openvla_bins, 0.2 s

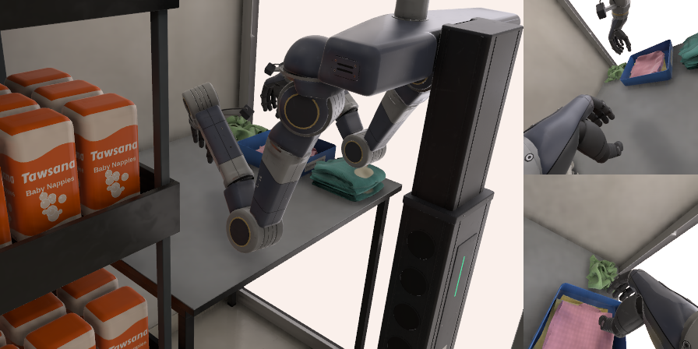R 33 -194 1794, -9 87 48, -54 -45 71, 43, tips 15 18 124, 21 76 126, 4 76 126, -13 76 122, -28 79 109. L -127 -59 1499, -6 81 59, -1 59 -81, 43, tips 15 -18 124, 21 -76 125, 4 -76 126, -13 -76 122, -28 -78 110. Base. Camera 1560, 6 -90 -44

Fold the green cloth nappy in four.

120 127 139 132 146 142 114 128 128 128 128 128 128 128 128 128 128 128 128 128 128 128 128 128 128 128 128 128 114 128 128 128 128 128 128 128 128 128 128 128 128 128 128 128 128 128 128
